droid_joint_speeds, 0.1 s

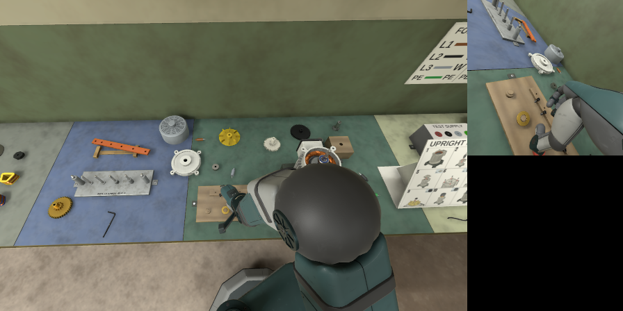R joints -83 39 129 -24 0, 103 463 849, 0 -1 -100, 12 99 -1, 25, tips 16 19 106, 16 74 107, 6 43 75. Torso joints 671. Base. Head 58 58. Camera -24 232 1609, 28 45 -85, 85 -53 0

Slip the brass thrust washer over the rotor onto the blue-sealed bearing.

[-0.05, 0.23, -0.08, -0.15, 0.00, 0.75, 0.000, 0.000, 0.000, 0.000, 0.000, 0.000, 0.000, 0.000, 0.000, 0.000, 0.000, 0.000, 0.00, 0.00, 0.00]
